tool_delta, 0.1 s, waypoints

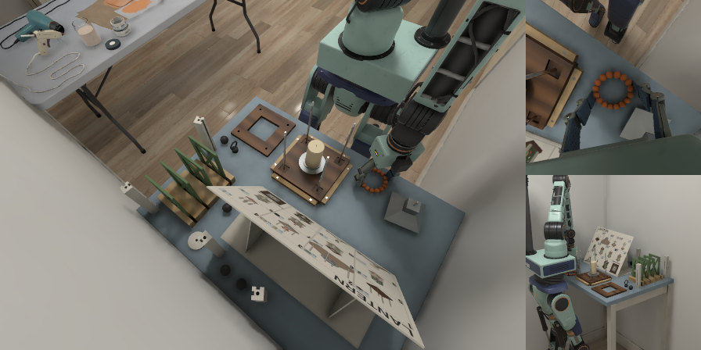R 291 679 338, 0 100 0, 99 0 17, 84. Base. Camera 698, -5 88 47, 100 6 0

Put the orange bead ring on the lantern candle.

R498496478500500500488 B500500500
